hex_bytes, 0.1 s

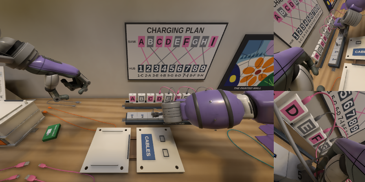R 248 389 380, 50 86 14, 35 -34 87, 0, tips 6 44 122, 17 56 127, 6 45 63, -10 43 55. L -204 190 260, 0 100 0, -72 0 -70, 15, tips 17 -26 107, 17 -68 108, 6 -44 74, -10 -40 66. Base. Head 0 33. Camera 443, 0 54 84, 100 0 0

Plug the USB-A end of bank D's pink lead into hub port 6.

7F580E7CE7E483E71BFFF800800800800800800800800800800800800800800800800800800D9A800800800800800800800800800800800800800800800800800
